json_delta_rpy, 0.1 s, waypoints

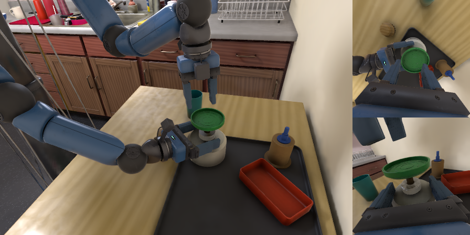R 647 91 91, 55 83 -10, 83 -55 0, 90. L 630 95 201, 9 -3 -100, 79 62 5, 54. Base. Camera 820 -355 512, -41 69 -60, 88 47 -6

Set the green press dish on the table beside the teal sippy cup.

{"right": {"position": {"x": -2.1, "y": -0.6, "z": -15.7}, "rotation": {"roll": -1.9, "pitch": 1.4, "yaw": 0.0}}, "left": {"position": {"x": 22.2, "y": 2.6, "z": -32.8}, "rotation": {"roll": 1.2, "pitch": 3.0, "yaw": -3.0}}, "base": {"forward": -0.2, "left": 0.0, "turn_left": 0.0}}
